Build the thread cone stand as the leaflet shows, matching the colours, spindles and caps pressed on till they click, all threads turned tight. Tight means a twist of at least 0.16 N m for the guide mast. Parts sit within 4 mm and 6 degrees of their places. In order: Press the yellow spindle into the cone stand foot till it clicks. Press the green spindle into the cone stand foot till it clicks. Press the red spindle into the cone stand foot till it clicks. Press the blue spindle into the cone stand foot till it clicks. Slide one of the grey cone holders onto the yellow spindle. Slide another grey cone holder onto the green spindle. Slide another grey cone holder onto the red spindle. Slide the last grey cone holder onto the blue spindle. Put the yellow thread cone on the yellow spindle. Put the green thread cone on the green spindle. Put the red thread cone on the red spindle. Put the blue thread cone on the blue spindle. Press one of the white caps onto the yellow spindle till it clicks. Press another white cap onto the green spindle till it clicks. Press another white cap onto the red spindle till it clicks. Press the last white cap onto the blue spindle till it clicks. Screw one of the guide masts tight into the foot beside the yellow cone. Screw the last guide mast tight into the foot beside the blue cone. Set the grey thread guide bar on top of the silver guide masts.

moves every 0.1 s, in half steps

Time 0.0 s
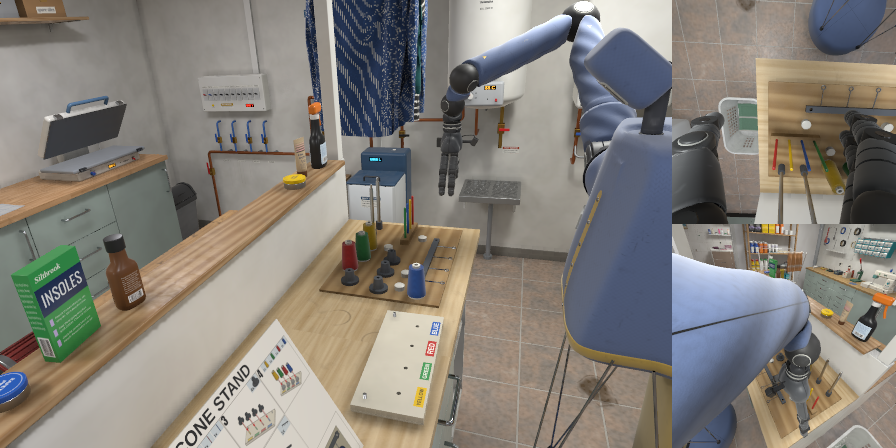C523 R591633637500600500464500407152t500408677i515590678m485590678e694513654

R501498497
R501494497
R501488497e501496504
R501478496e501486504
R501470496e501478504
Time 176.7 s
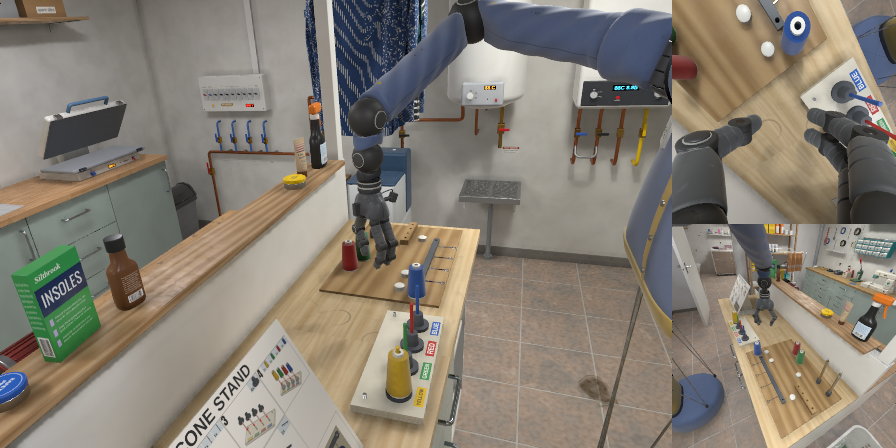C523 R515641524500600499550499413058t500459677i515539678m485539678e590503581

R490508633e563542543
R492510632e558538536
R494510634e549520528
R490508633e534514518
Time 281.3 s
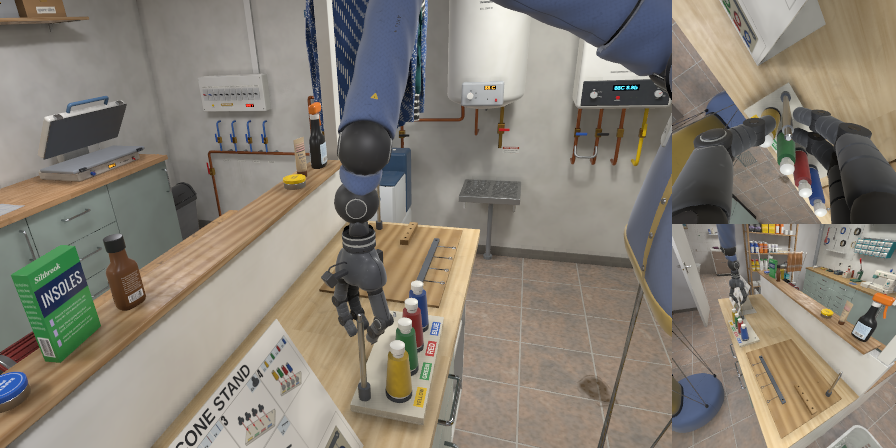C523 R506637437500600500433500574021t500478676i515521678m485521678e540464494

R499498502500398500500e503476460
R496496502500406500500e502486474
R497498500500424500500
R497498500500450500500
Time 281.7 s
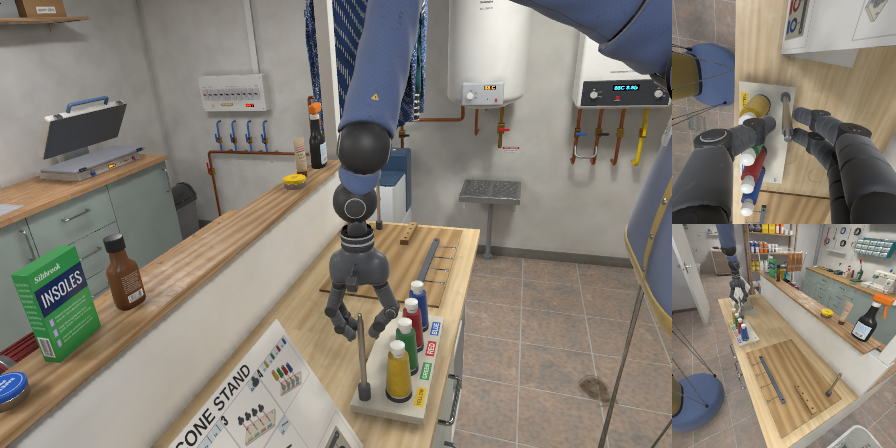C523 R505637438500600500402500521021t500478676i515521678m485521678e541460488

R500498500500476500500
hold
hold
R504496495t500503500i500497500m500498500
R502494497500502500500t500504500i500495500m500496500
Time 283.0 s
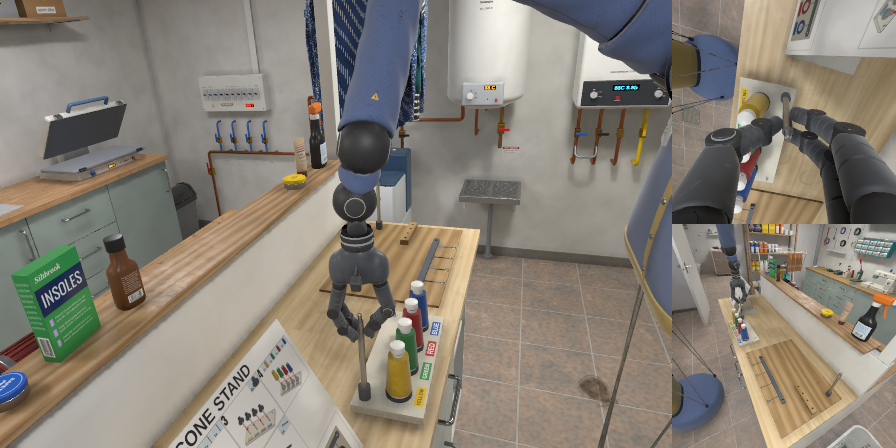C523 R505636438500600500401500516004t500487677i515516678m485511678e541459487

Rt500504499i500496499m500499499
R501498498500504500500t500508497i500494498m500498498
R502498497500522500500t500511496i500492497m500496497
R504498495500544500500t500506498i500495498m500499499e492532547
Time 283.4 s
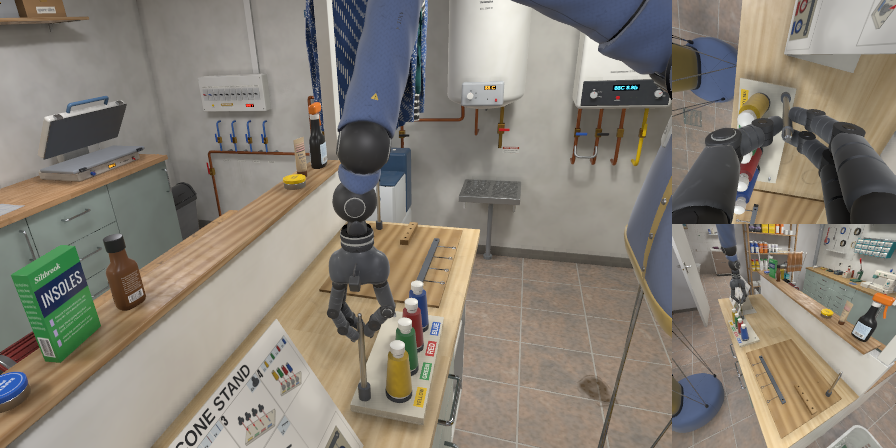C523 R505636438500600500402500519001t500488676i515515678m485508677e541460488

R505498494500570500500e488576602
R505498494500588500500t500505498i500493498m500500501e486608628
R505498496500598500500t500506497i500492497m500498500e490594596
R505498494503602500500t500507497i500491497m500497499
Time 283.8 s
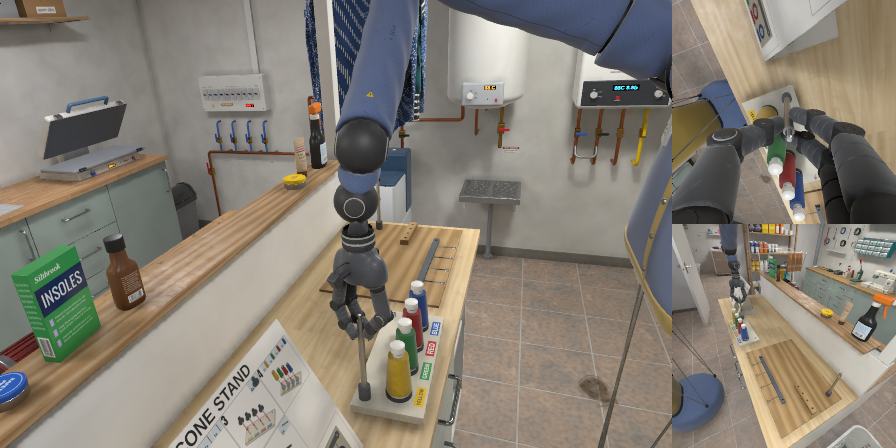C523 R505636437500600499432501573000t500489676i515515678m485506676e539476509

R504498491503604500500t500509496i500491496m500497498
R504498491503604500500
R505498494502604501500i500490496m500498499e496540525
R505498494500602500500i500491496e497536520
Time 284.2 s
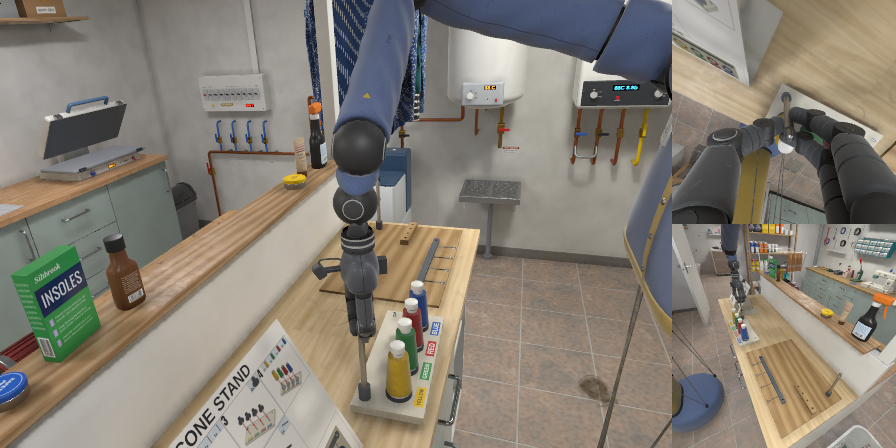C523 R505636436500600500501500600000t500490676i515515678m485504675e539484515

R505498494501602498500e495538519
R505498494501604498500e495540516
R504498491503604500500e495540516
R504498491502604501500e495542514
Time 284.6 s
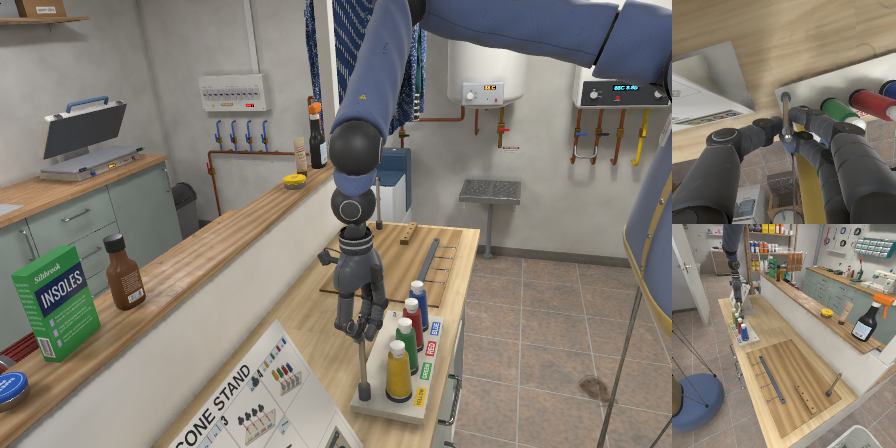C523 R504636435500600500569500572000t500489676i515514678m485504675e538492520

R503500492500604500500e496540515
R503500492500602500500e498538516
R503500492501602498500e496542512
R503498492501600498500e498538513
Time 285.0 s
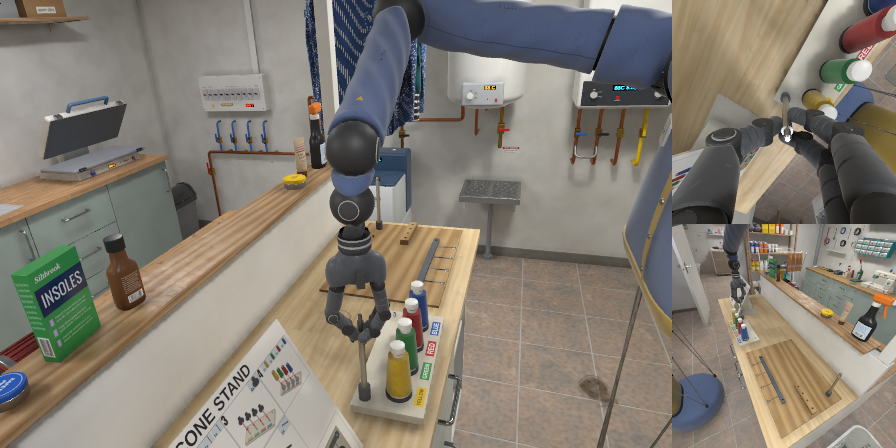C523 R503637436499600500599501515000t500489676i515514677m485504675e538499523

R503498492500596500500e498530509
R502500494500594500500e499516504
R502498494500596500500
R502498494500600500500e500528510
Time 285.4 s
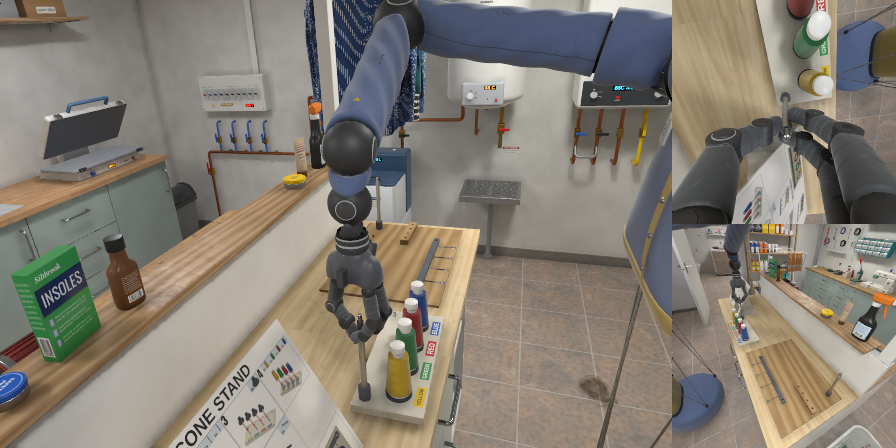C523 R502636436499600500580501440000t500488676i515513677m485503675e538503525

R504500495500602500500
R504500495500602500500
R504498495500602500500e502534511
R504500495500600500500
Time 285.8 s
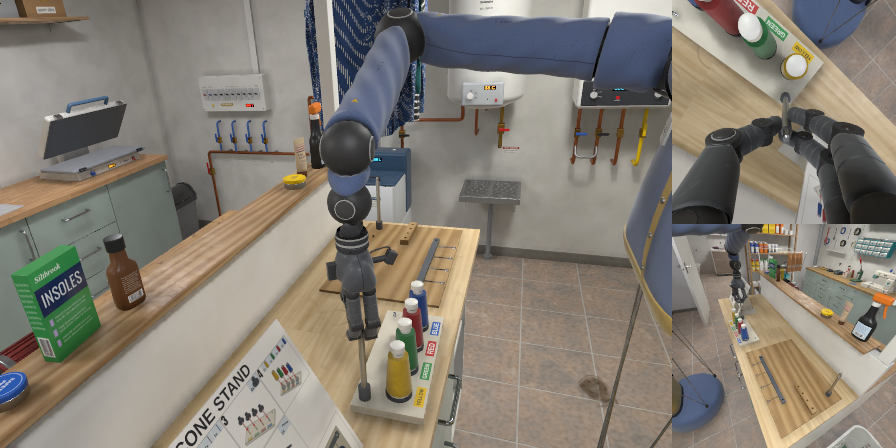C523 R502637438500600500517501402000t500488676i515513677m485503675e539510529

R504500495500600500500t500512495i500493498e503532512
R505498496500600500500
R506498495500598500500e505530516
R506500495500598500500e503528510
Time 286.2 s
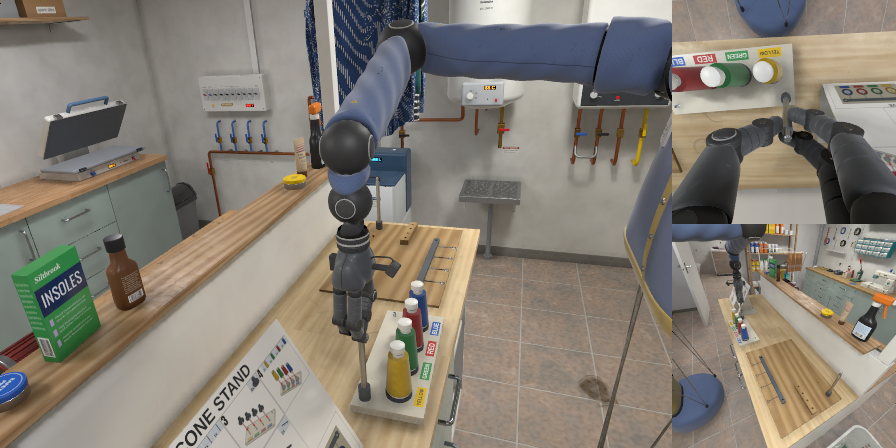C523 R503637438500600500455500411000t500489676i515514678m485503675e540516532

R508500493500598500500e505528514
R506500492500598500500e505530514
R508498493500598500500e504528508
R506498492502590501500e500512503
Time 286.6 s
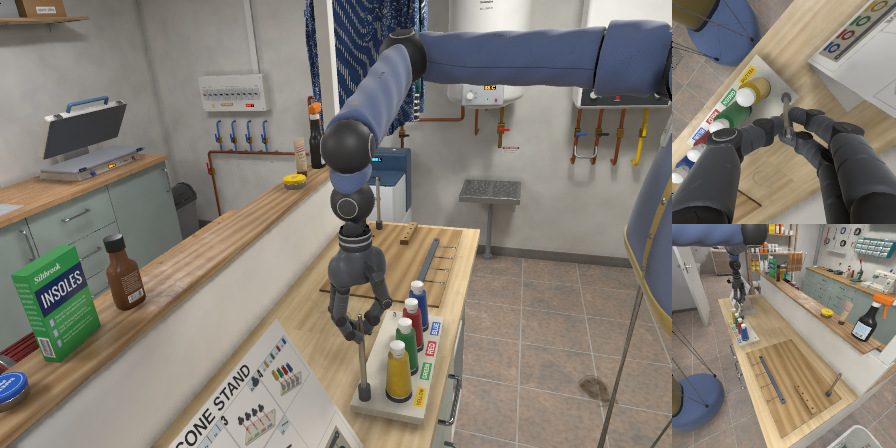C523 R504637439500600500404500470000t500490676i515514678m485504675e541521534

R505500494502574501500e498476493
R503498492500550500500e497458490
R502498494500524500500e497472490
hold
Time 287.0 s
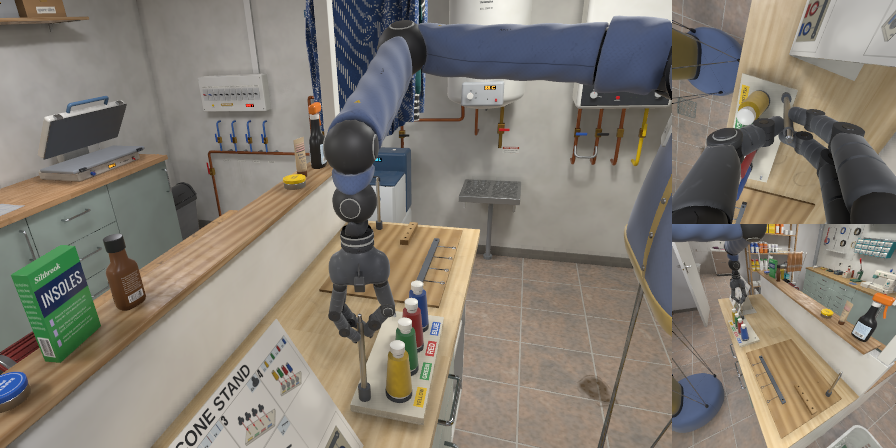C523 R505637438500600500400500509000t500490676i515515678m485504675e540516532

hold
hold
Rt500505498i500495498
Rt500501500i500499500m500499500
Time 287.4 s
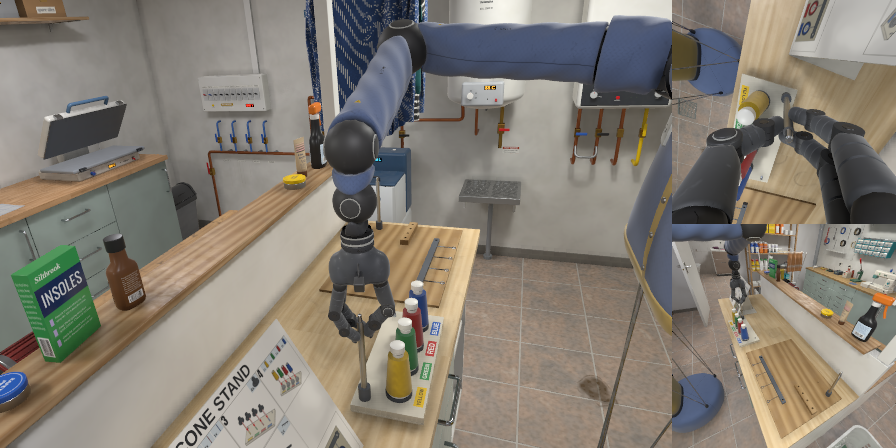C523 R505637438500600500400500509000t500490676i515515678m485504675e540516532

Rt500499500i500501500m500501500
Rt500497500i500503500m500503500
Rt500496499i500504500m500505500
Rt500492500i500507500m500510501
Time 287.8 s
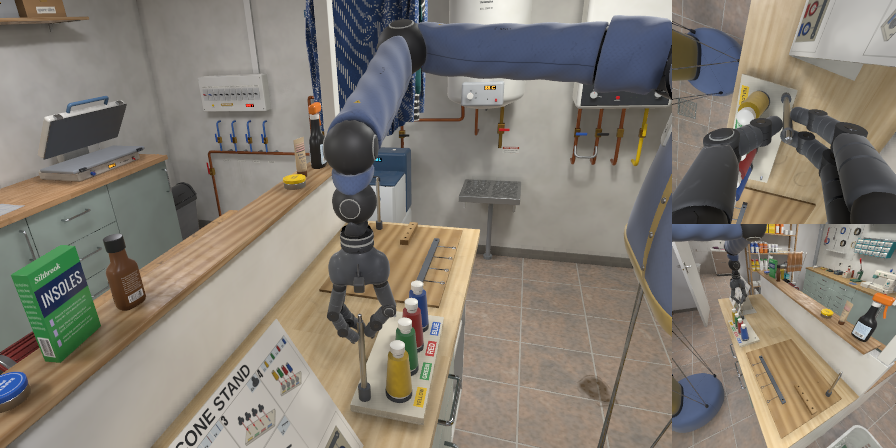C523 R505637438500600500400500509005t500486676i515518678m485507675e540516532

Rt500491500m500512502
Ri500502500m500511503
Rm500507502
Rm500504501
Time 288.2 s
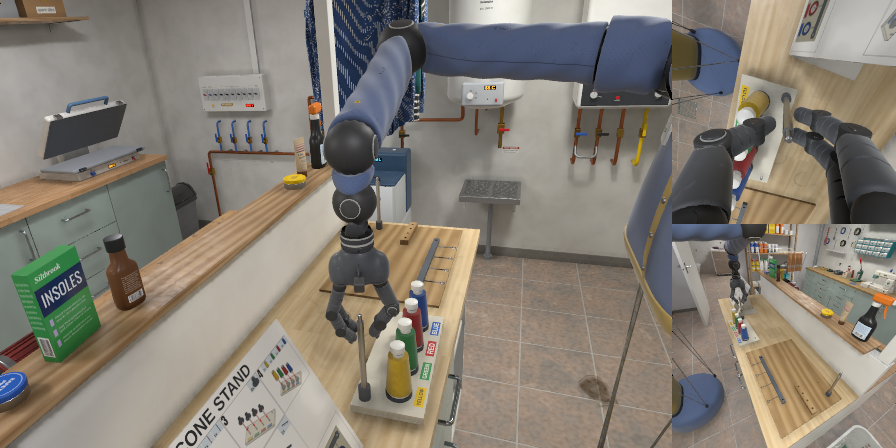C523 R505637438500600500400500509020t500478676i515522678m485519678e540516532

R501498498500490500500i500499500
R500498497500470500500
R498498499500444500500m500501500
R497498498500422500500e499476494
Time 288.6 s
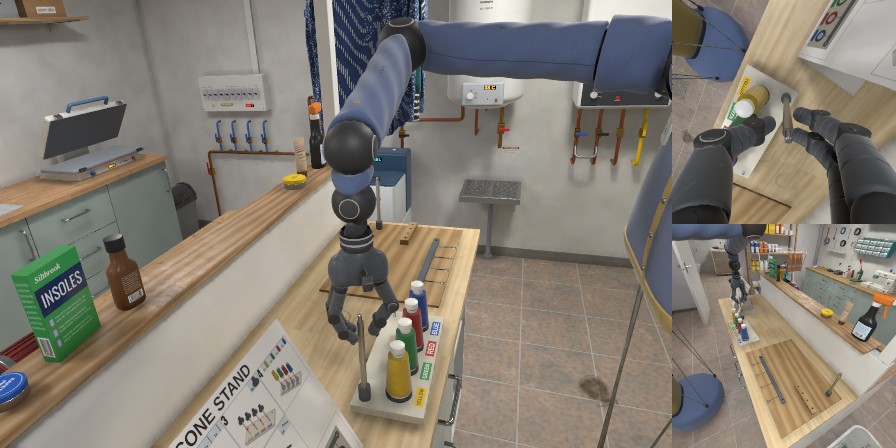C523 R504637438500600500402500480021t500478676i515521678m485520678e540515532

R495498496500408500500
R494496495500402500500
R496498495500400500500e497474488
R496496495500402500500
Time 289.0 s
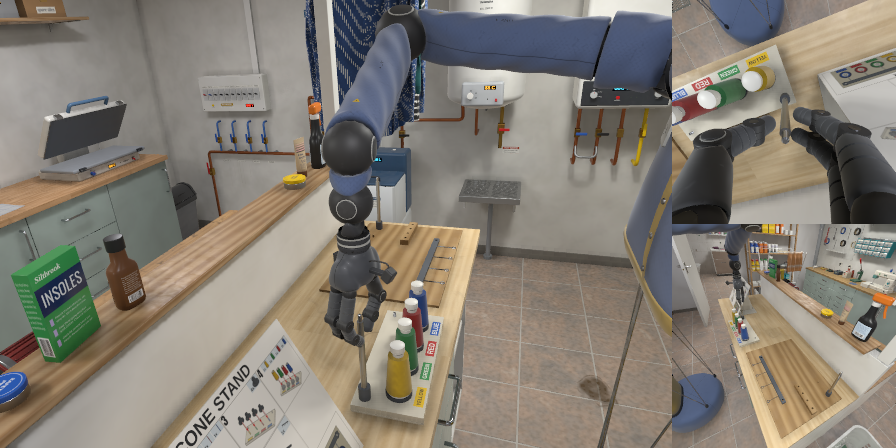C523 R503637438500600500432500427021t500478676i515521678m485521678e539508529

R498498493500402500500e496472485
R498498493500400500500
R499498492500398500500e498470486
R499498492498398499500
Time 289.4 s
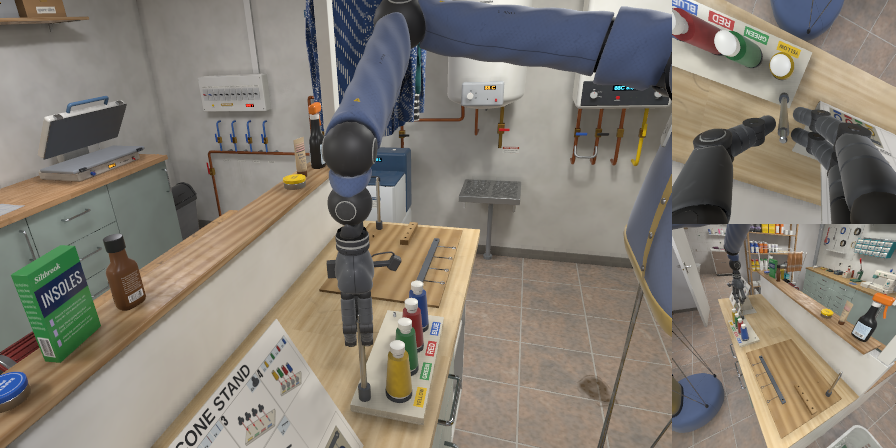C523 R503637437500600500508500400021t500478676i515521678m485521678e538502525

R499496492500398500500e497466480
R502496491500398500500
R504496491500398500500e499464479
R506498492500398500500e500466480
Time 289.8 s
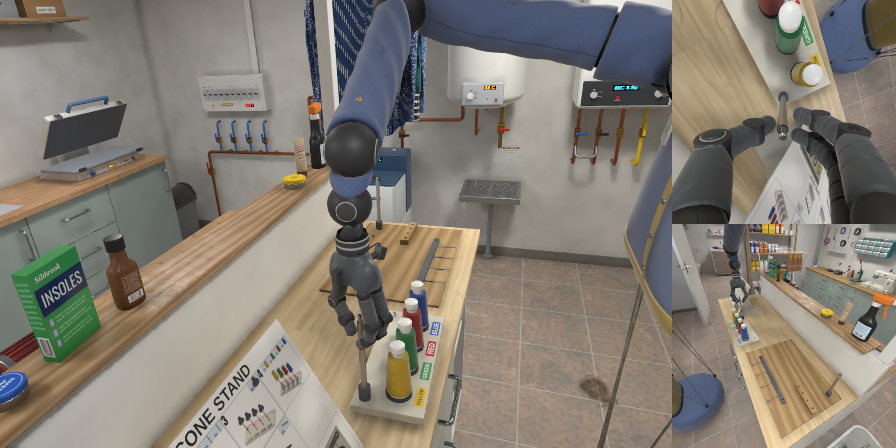C523 R503637435500600500574500432021t500478676i515521678m485521678e538494520

R505498494500396500500e500466477
R506498495500396500500e500470480
R506496495500398500500e500470477
R506498495498398499500e501468478
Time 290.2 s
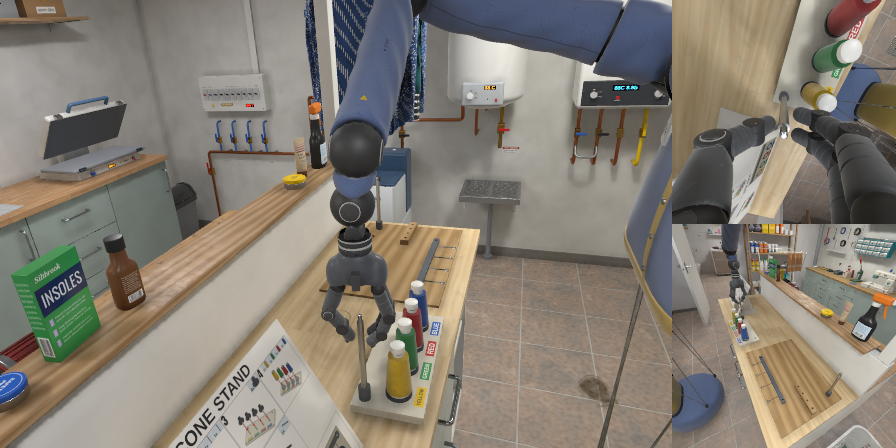C523 R504637435500600500600500502021t500478676i515521678m485521678e538487515

R506498495498396499500e501470476
R507498498500396500500e503468477
R507496500500398500500
R507496500500398500500e504466478
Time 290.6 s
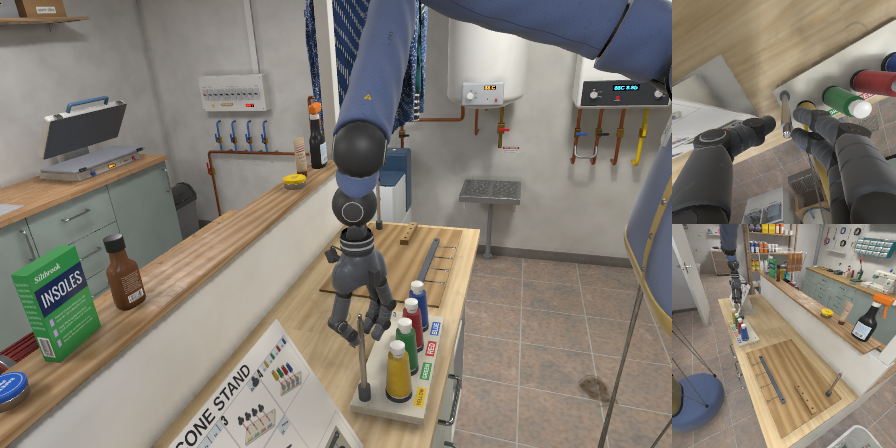C523 R505637435500600500578500563021t500478676i515521678m485521678e538479509

R507498500500398500500
R506498502500398500500e503468472
R505498504498396499500
R502496504498396499500e505468471
